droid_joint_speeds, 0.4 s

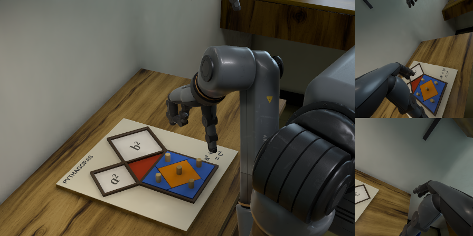R joints 63 93 -41 129 80 -77 57, 541 -247 1122, 0 0 -100, 100 0 0, 96, tips 17 -13 122, 29 106 123, 6 107 125, -18 107 121. L joints 8 -6 -45 140 -19 -115 18, 387 26 968, 0 0 -100, -96 29 0, 96, tips 17 13 122, 29 -105 124, 6 -107 125, -13 -40 67. Torso joints 612. Camera -128 715 1582, 52 -64 -56, -78 -63 0

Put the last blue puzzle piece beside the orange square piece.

done
